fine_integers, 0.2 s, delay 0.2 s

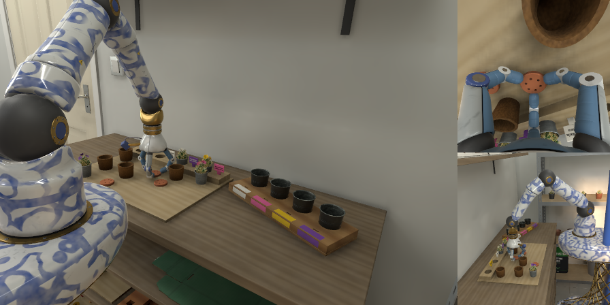R 501 177 12, 0 -1 -100, 88 47 0, 37, tips 0 -27 132, 22 13 132, -23 14 132. Base. Camera -167 -523 435, 81 49 -33, 53 -84 5
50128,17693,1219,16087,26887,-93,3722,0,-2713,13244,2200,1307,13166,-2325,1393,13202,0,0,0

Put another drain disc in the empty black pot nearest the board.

50336,17059,4624,16088,26891,-100,2230,0,-2442,13112,1948,1163,13025,-1905,1186,13108,-3,10,1
